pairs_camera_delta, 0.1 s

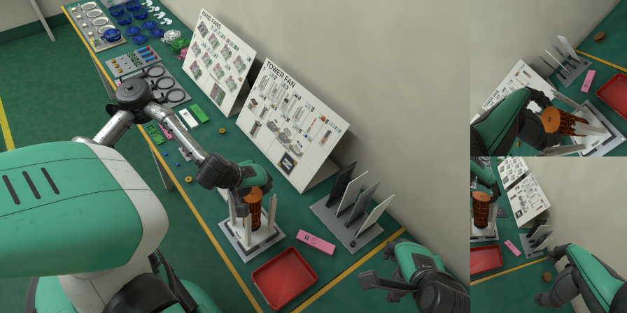R 306 234 631, 4 61 79, 29 -77 58, 66, tips 15 6 124, 24 87 125, 7 87 125, -10 40 66, -21 39 60. L 48 103 875, -1 52 85, -88 40 -26, 48, tips 15 -14 124, 24 -77 125, 6 -78 125, -10 -41 58, -22 -41 52. Base. Camera 985, -4 -61 -79

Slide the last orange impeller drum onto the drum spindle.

R: position x=+0 y=+0 z=+0 grip=+1 thumb thumb_x=+0 thumb_y=-1 thumb_z=+0 index index_x=+0 index_y=+0 index_z=+0 little little_x=+0 little_y=+0 little_z=+0 | L: position x=+1 y=+4 z=+4 rotation rx=+0.0 ry=+0.1 rz=+0.0 grip=-15 thumb thumb_x=+1 thumb_y=-15 thumb_z=-2 index index_x=-1 index_y=+7 index_z=-1 middle middle_x=+0 middle_y=+8 middle_z=-2 ring ring_x=+0 ring_y=+0 ring_z=+0 little little_x=+0 little_y=+0 little_z=+0 | base forward=+0 left=+0 turn_left=+0.0
